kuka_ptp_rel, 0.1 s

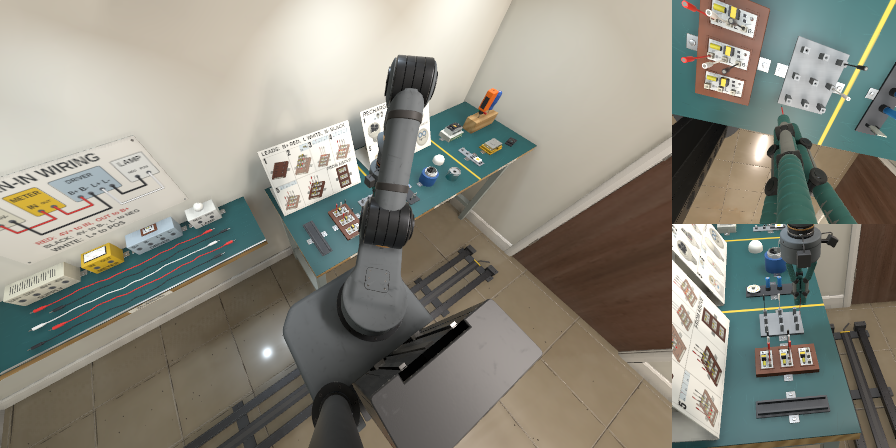R joints 44 -2 41 125 -5 16 -106, 397 -319 130, 0 0 -100, 86 -50 0, 4. Torso joints 873. Camera -2 132 892, 45 -28 -85, -54 -84 0

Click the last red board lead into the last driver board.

PTP_REL {A1 -1.78, A2 -0.28, A3 -0.85, A4 3.82, A5 0.74, A6 -3.44, A7 3.05}
GRIP(0.0)
